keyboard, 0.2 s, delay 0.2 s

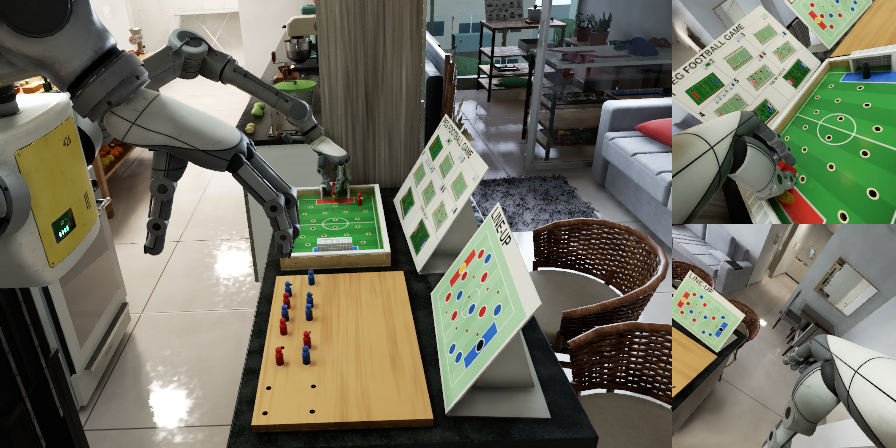R -121 246 472, 0 100 0, 100 0 0, 104, tips 9 -10 133, 25 112 135, 7 113 135, -11 113 131. L -37 650 1519, -1 100 -1, -91 0 42, 7, tips 16 -37 134, 26 -60 136, 6 -61 135, -11 -46 62. Base. Camera 730, -2 45 89, 100 5 0

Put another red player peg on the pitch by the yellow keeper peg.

L> f1 x7
